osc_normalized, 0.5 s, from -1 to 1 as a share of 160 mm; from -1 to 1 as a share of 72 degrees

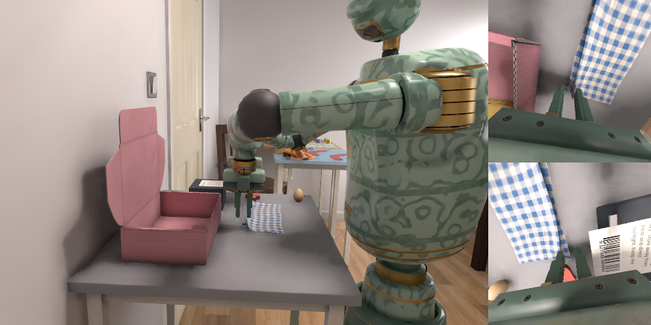R 440 -235 44, 0 1 -100, 100 1 0, 20. L 432 -34 46, -1 0 -100, -100 -2 1, 19. Base. Camera 397 860 369, 4 -98 -20, -100 -5 2

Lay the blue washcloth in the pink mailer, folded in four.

[-0.034, 0.221, 0.139, 0.050, 0.012, 0.410, 0.40, -0.478, -0.219, 0.137, -0.052, -0.025, 0.416, 0.41, 0.000, 0.000, 0.000]
